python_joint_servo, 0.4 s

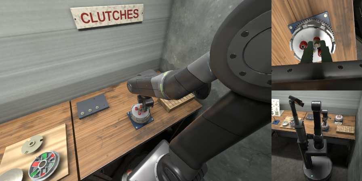R joints -85 13 113 0 54 109, 155 303 968, 0 1 -100, -41 -91 -1, 16. Torso joints 432. Base. Head 50 45. Camera -118 63 1476, 46 54 -71, 77 -64 0
arm.servo_j([-1.476, 0.223, 1.976, -0.004, 0.935, 1.903])
arm.gripper.move(0.016)
torso.move(0.432)
base.move(0.000, 0.000, 0.000)
head.move(0.873, 0.784)

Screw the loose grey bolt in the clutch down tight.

arm.servo_j([-1.473, 0.224, 1.973, 0.001, 0.938, 0.960])
